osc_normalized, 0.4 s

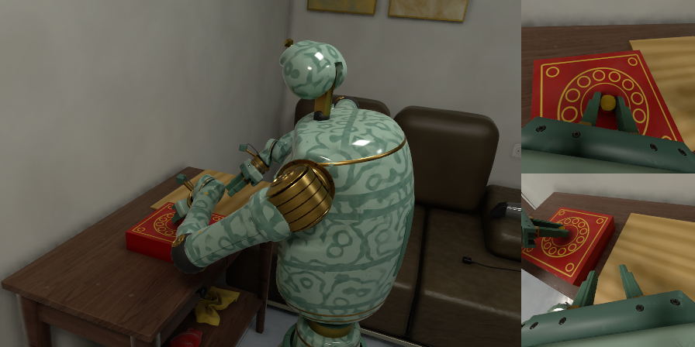R 422 -339 882, 64 36 -68, 49 -87 0, 40. L 519 -143 845, 61 -33 -72, -49 -87 -1, 27. Base. Camera -54 1014 1529, 24 -89 -37, -96 -29 6

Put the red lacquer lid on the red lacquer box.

[0.000, 0.000, 0.000, 0.000, 0.000, 0.000, 0.27, 0.000, 0.000, -0.009, 0.000, 0.000, 0.000, 0.00, 0.000, 0.000, 0.000]
